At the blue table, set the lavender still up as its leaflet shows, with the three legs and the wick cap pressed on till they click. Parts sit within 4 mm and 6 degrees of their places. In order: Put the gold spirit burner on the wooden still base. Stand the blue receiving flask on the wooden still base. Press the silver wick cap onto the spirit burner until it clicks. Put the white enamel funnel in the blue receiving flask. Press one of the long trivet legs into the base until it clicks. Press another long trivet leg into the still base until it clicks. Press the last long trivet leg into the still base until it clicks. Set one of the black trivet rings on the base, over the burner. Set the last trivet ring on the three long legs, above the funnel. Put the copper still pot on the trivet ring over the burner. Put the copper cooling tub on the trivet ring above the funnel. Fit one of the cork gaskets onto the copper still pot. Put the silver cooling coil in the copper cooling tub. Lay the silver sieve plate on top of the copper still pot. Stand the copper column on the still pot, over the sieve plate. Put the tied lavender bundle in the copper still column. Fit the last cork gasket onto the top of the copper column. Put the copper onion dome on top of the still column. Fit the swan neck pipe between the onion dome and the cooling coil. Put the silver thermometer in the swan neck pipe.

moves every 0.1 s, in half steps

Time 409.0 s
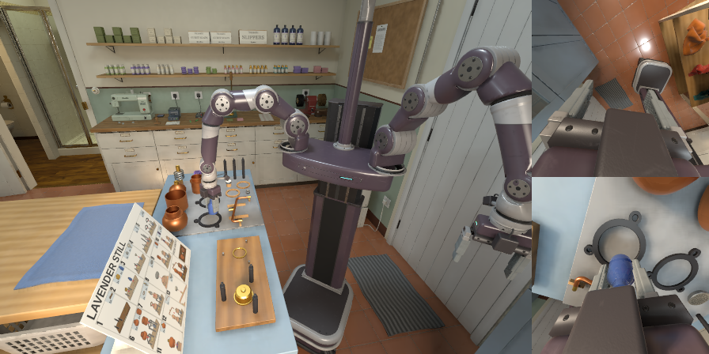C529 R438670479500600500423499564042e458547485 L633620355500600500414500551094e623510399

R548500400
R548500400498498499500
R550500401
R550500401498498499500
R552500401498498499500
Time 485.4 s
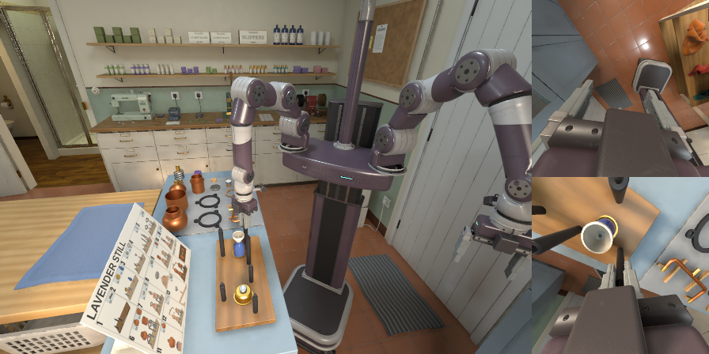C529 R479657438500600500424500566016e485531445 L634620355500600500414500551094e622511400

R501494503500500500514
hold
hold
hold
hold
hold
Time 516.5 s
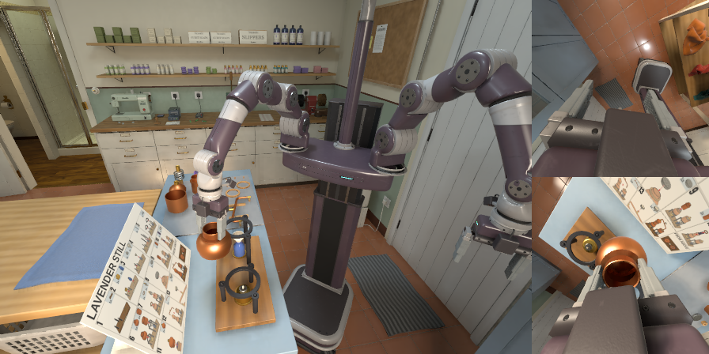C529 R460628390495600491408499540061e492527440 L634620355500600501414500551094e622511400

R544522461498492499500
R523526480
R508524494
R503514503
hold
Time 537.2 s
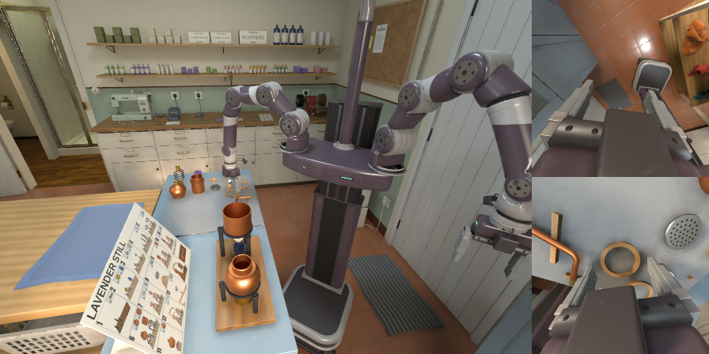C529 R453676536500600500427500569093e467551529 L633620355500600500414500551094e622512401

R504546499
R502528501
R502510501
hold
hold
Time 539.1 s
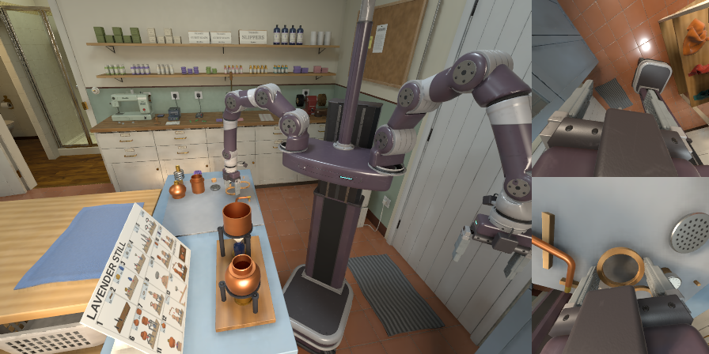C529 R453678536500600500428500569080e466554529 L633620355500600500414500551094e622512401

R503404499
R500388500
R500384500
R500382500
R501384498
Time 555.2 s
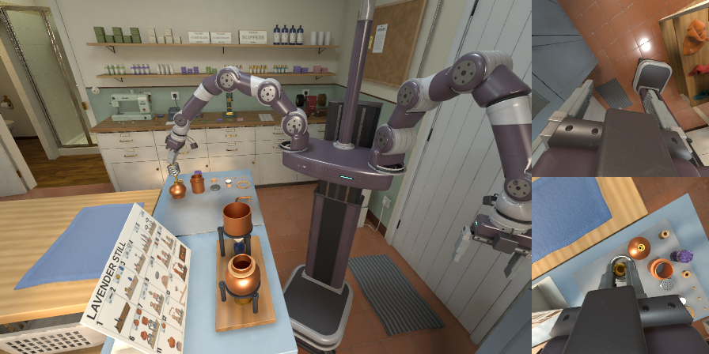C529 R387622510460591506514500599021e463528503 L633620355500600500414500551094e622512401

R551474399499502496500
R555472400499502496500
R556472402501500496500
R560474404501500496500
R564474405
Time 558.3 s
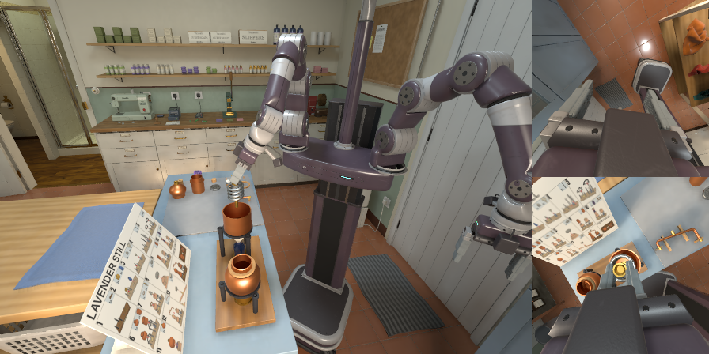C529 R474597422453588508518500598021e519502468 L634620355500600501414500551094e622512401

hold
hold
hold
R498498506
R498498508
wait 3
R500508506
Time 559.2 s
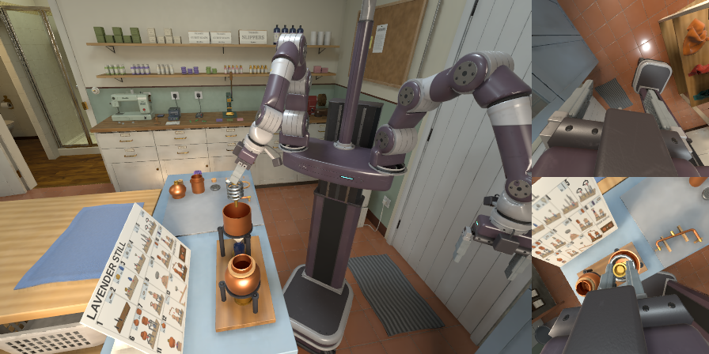C529 R473597423453588508518500598021e519502468 L634620355500600501414500551094e622512401

R501520509498500499500
R502526507
R501528504
R499540504
R499552504
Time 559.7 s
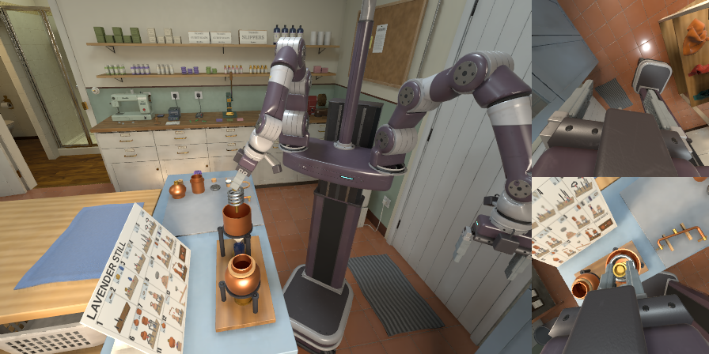C529 R474604424453588508518500598021e518505465 L634620355500600501414500551094e622512401

R499556502
R501554503
R501542504
R501528504
R501522504
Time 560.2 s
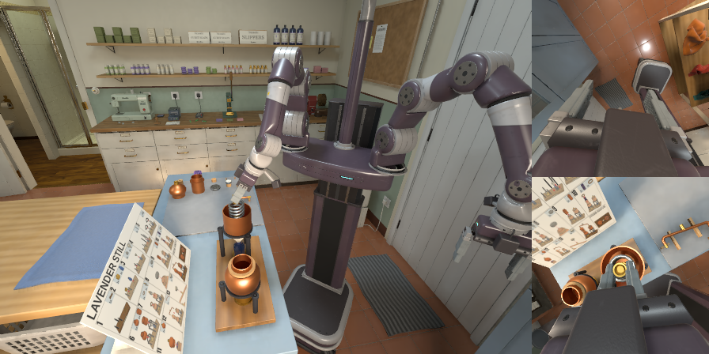C529 R474617423453588508518501598021e515511459 L634621355500600501414500551094e622512401

R501522504
R501520504
R501520504
R499516504
R499512504
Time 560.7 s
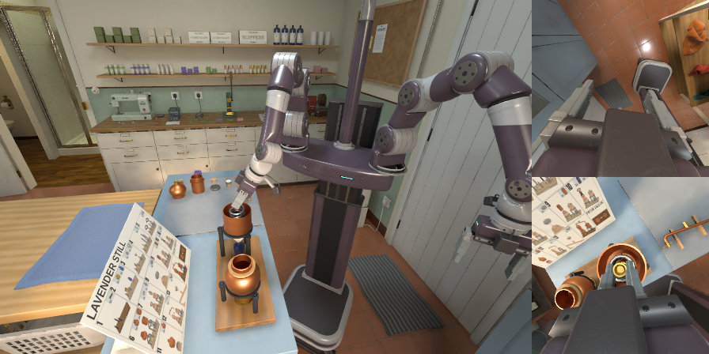C529 R474622424453588508518501598021e514515456 L634620355500600501414500551094e622512401

hold
hold
hold
R498506506500500500514
hold
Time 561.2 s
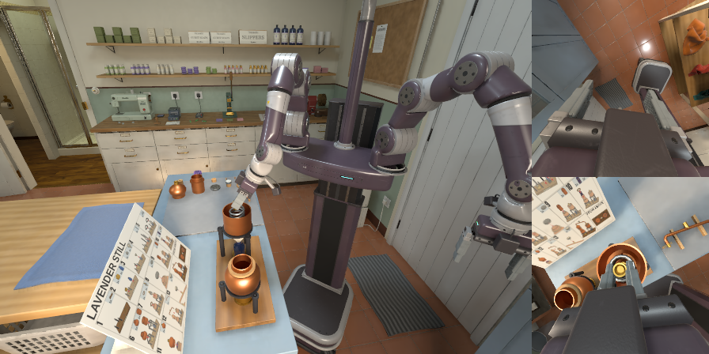C529 R474623424452588508518501598023e515515456 L634621355500600501414500551094e622512401

hold
hold
hold
hold
R501482503
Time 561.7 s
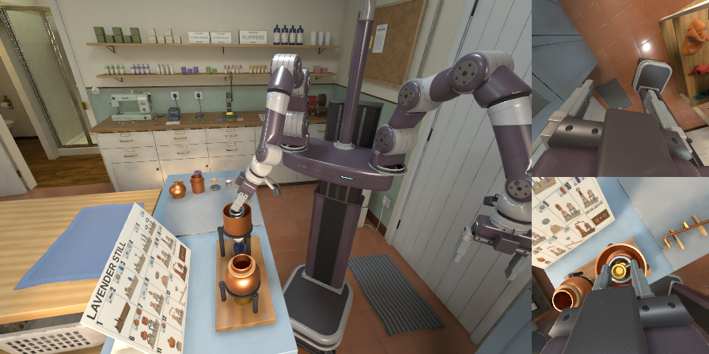C529 R474623424453588508518501598035e514516456 L634620355500600501414500551094e622512401

R499466502
R492452504501500498500
R480450510503500497500
R459474518504502493500
R437502526507504492500
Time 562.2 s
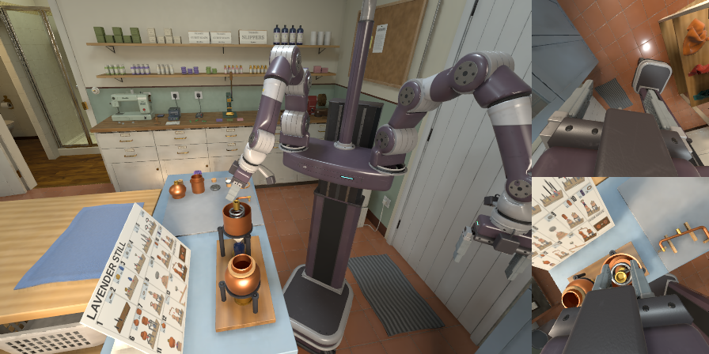C529 R468614426456589510518498598035e513510460 L634620355500600501414500551094e622512401

R419526537510504488500
R408536546508504488508
R409542557506504487500
R415542563506504487508
R420542569506502487500
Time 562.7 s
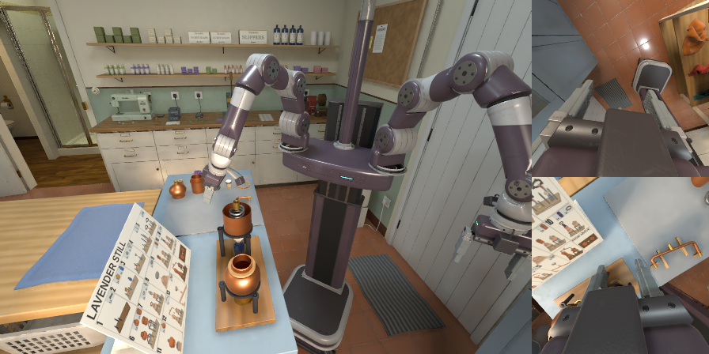C529 R446624439468593518521489597052e496516459 L634620355500600501414500551094e622512401

R422542574504502487508
R427542578502502488500
R432540583501502490507
R438540590499502489500
R444540591499504489508
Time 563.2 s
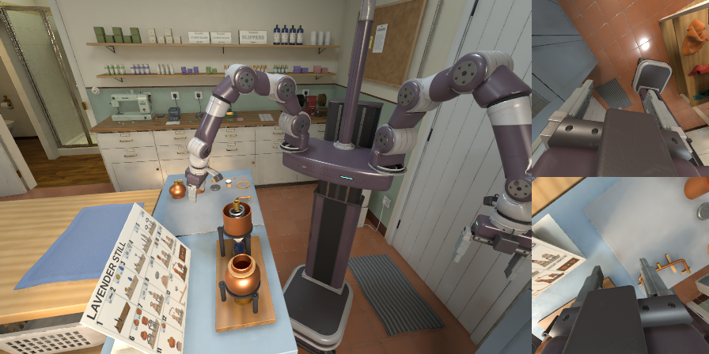C529 R428635459480596519521486597075e478524467 L633620355500600501414500551094e622512401

R451540596499504489500
R458540600499502489507
R464538602497500491500
R469538604497502491500
R477538606494502492500
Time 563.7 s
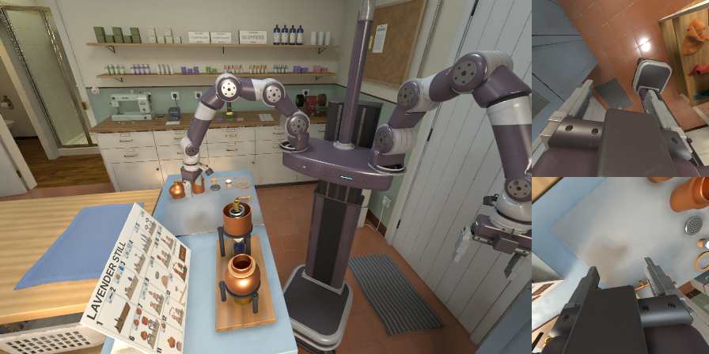C529 R417646485490598516522486597082e464533481 L633620355500600501414500551094e622512401

R483538608494502492500
R491538608494502492500
R495536610495500494500
R503536610495500496500
R509536610493502496500
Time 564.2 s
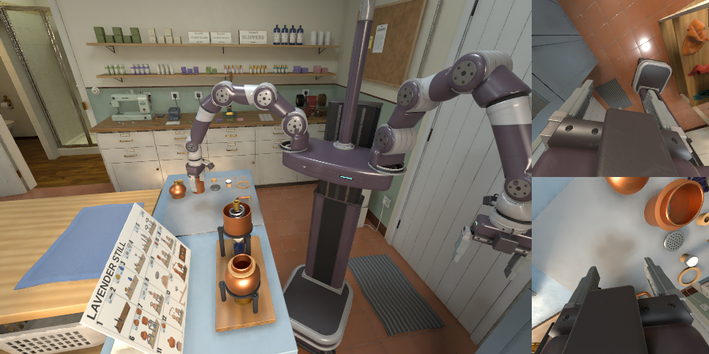C529 R415656512497599510521491597082e458542501 L633620355500600500414500551094e622512401

R516536608493502496500
R523536608493502496500
R527534607492502498500
R533532603492500498500
R536530593494500498500
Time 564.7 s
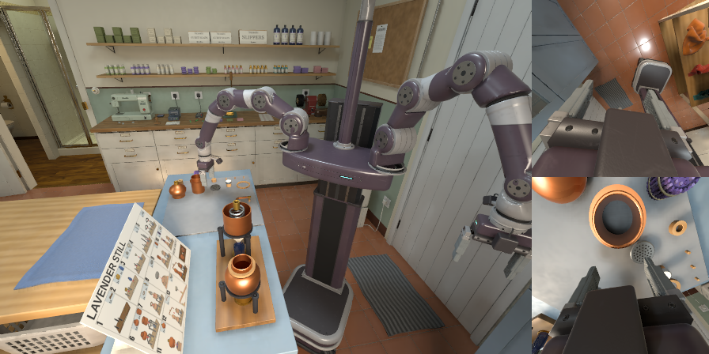C529 R421665539500600502522498597082e459551521 L633620355500600500414500551094e622512401

R535526580496502501500
R528518559497502501500
R518510535
R510504516500500500500
hold
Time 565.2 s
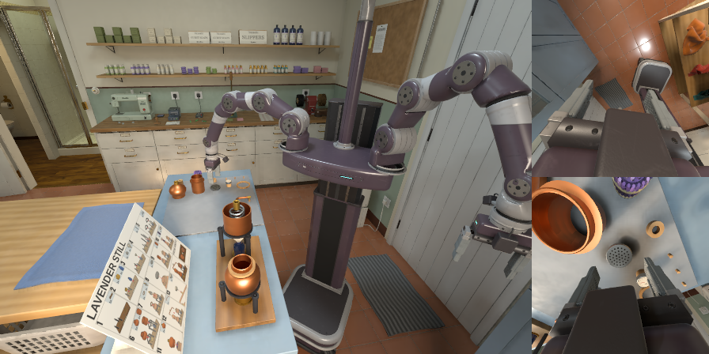C529 R426668551500600499523500597082e462555531 L633620355500600500414500551094e622512401

hold
hold
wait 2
R503498497
hold
hold
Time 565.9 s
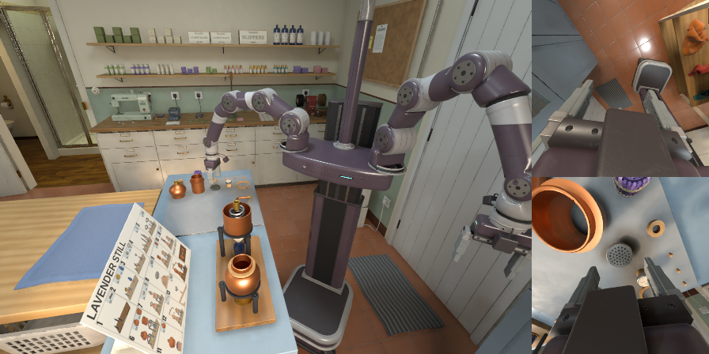C529 R426668550500600500523500597082e462555531 L633620355500600500414500551094e622512401

hold
R501516498
R499534497e489526503 Le500502500
R499550496
R499556497
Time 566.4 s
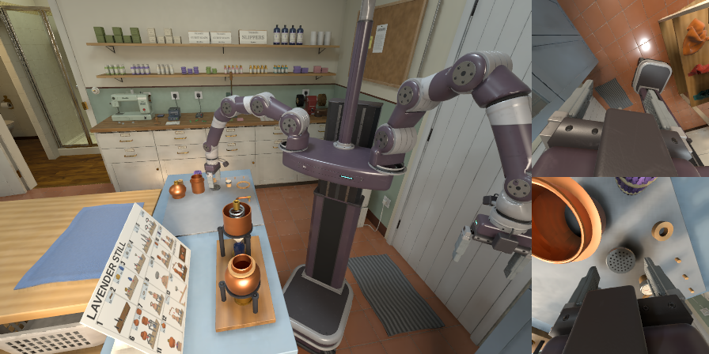C529 R426676550501600500523500597082e461560531 L633620355500600500414500551094e622512401

R501546498
R503528499
R503512499
hold
hold
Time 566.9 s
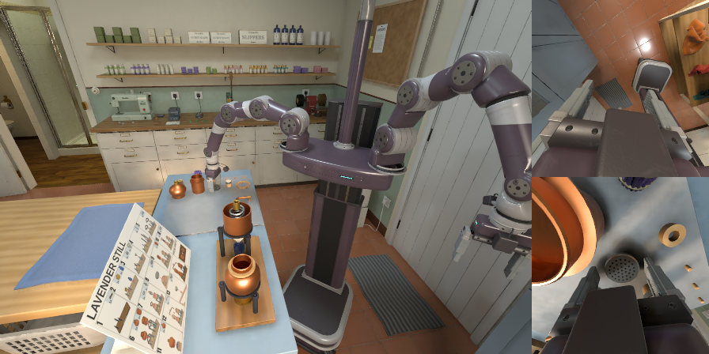C529 R426682549500600500523500597082e460567532 L633620355500600500414500551094e622512401

R502498501500500500460
R502498501500500500460
R502498501500500500460
R502498501500500500490
R500498500500500500490
R500498500500500500490
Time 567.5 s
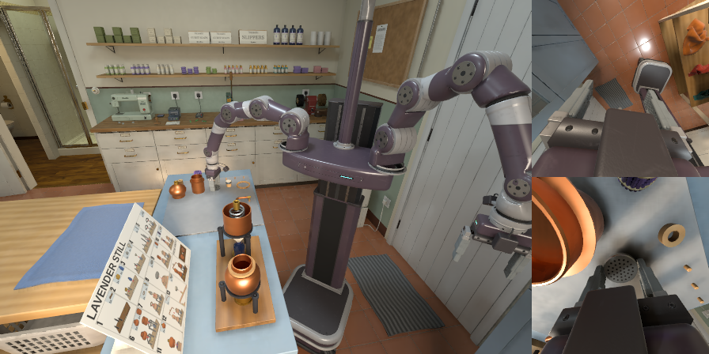C529 R426682549500600500523500597058e460567532 L633620355500600500414500551094e622512401

hold
R503498499
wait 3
R502482501
R502460501
R500426500
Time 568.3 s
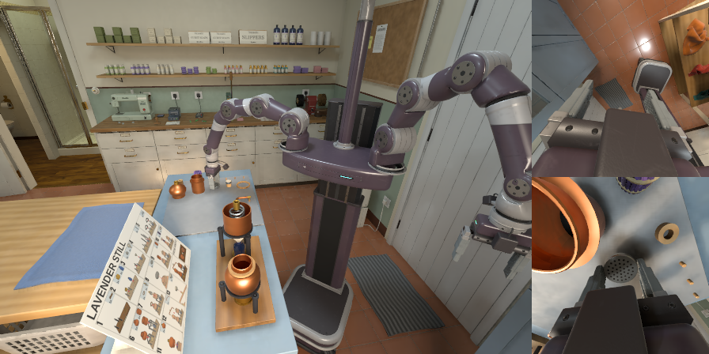C529 R426677549500600500523500597058e460564531 L633620355500600500414500551094e622512401

R502400501
R500386500
R502382501
R501382498
R501382496
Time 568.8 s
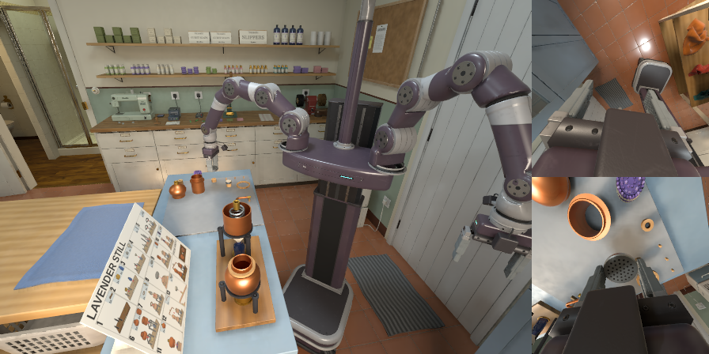C529 R426651549500600500523500597058e465540529 L633620355500600500414500551094e622512401

R502386482499496497500
R505394464498490499500
R508418433500484500500
R511444407501478498500
R512470388499476497500
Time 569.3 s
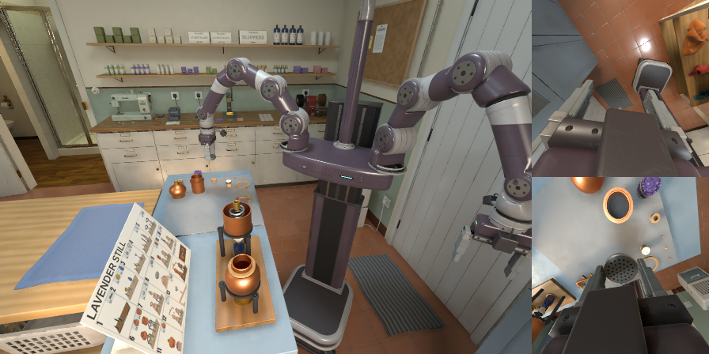C529 R428627534500600501510499599058e472521518 L634620355500600500414500551094e622512401

R514486383498474499500
R516494383498474499500
R518494384498472499500
R522494385498474499500
R522494383498474499500
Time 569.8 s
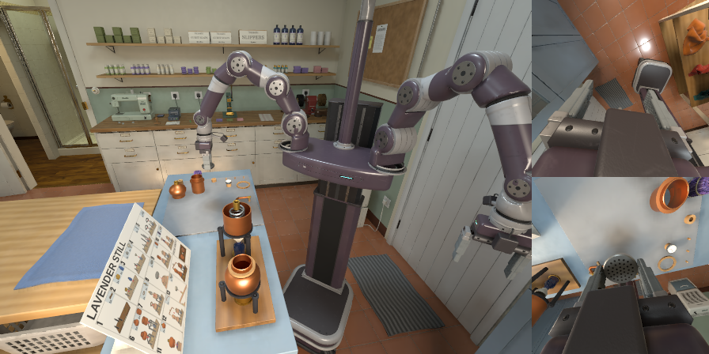C529 R432626504500600501488499599058e474515502 L633620355500600500414500551094e622512401

R524494384498474499500
R526494384498474499500
R527494387498474499500
R528494385498474499500
R530494386496474499500
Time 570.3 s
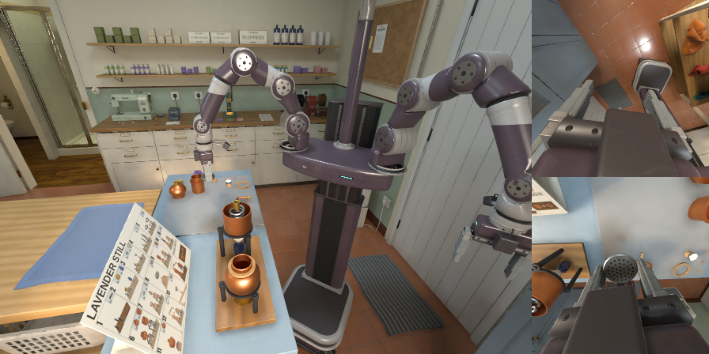C529 R438625474499600501465499594058e478512485 L633620355500600500414500551094e622512401

R532496386497474497500
R534496387498474499500
R534494387498474499500
R535494389498474499500
R539494391498476499500
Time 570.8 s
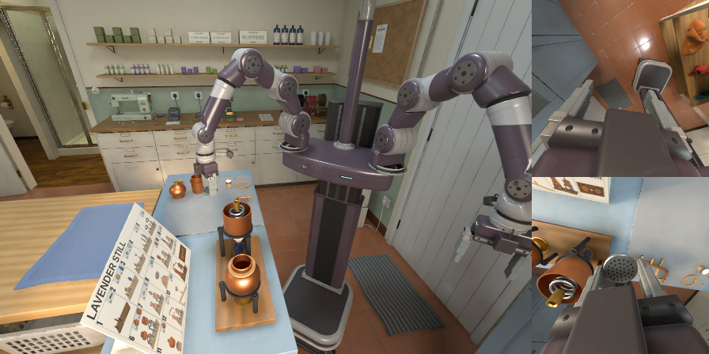C529 R447624445500600501445499583058e483512469 L633620355500600500414500551094e622512401

R541494391498476499500
R543496390498474499500
R543496390496474499500
R543494390496474499500
R544494392498474499500
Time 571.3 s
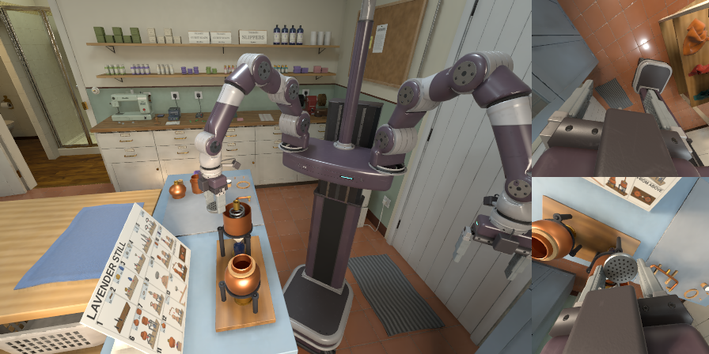C529 R458623417500600501428499569058e490516454 L634620355500600500414500551094e622512401

R548494394498474499500
R550496394498474499500
R550494394498474499500
R553496397498474499500
R553496397498474499500
